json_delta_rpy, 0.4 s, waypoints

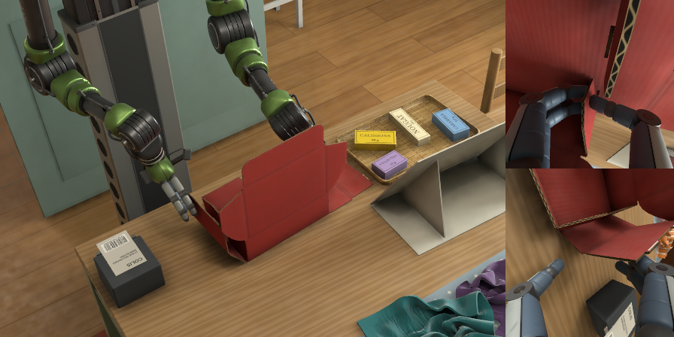R 429 -127 79, 62 11 -77, 78 -20 60, 75, tips 0 -46 145, 12 46 147, -12 45 147. L 533 165 26, 17 -19 -97, -4 98 -20, 0, tips 0 6 126, 12 -9 130, -12 -6 128. Base. Camera 1532 -592 1293, -63 38 -68, 57 82 -7

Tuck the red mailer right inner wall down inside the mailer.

{"right": {"position": {"x": -0.7, "y": 40.3, "z": 3.0}, "rotation": {"roll": 4.6, "pitch": 0.0, "yaw": -15.1}, "grip": 0.71, "thumb": {"thumb_x": 0.0, "thumb_y": -8.2, "thumb_z": 0.3}, "index": {"index_x": 0.0, "index_y": 10.3, "index_z": 0.3}, "middle": {"middle_x": 0.0, "middle_y": 7.3, "middle_z": 0.0}}, "left": {"position": {"x": -3.0, "y": -1.3, "z": -7.8}, "rotation": {"roll": -0.1, "pitch": 0.5, "yaw": -0.4}, "thumb": {"thumb_x": 0.0, "thumb_y": -16.2, "thumb_z": -11.9}, "index": {"index_x": 0.0, "index_y": 19.0, "index_z": -13.0}, "middle": {"middle_x": 0.0, "middle_y": 14.0, "middle_z": -7.1}}, "base": {"forward": 0.0, "left": 0.1, "turn_left": 0.0}}
